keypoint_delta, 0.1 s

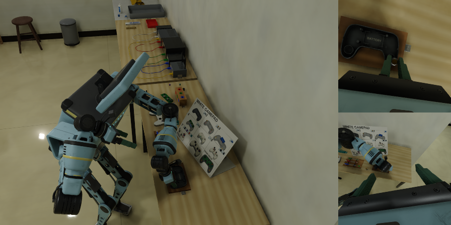R -156 885 867, 78 61 17, 43 -32 -85, 110. L 55 1316 959, 38 92 6, 19 -1 -98, 19. Base. Camera 1364, 1 64 77, 100 -2 0

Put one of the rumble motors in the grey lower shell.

R500500500 L502502504498500506500500495 B500500500
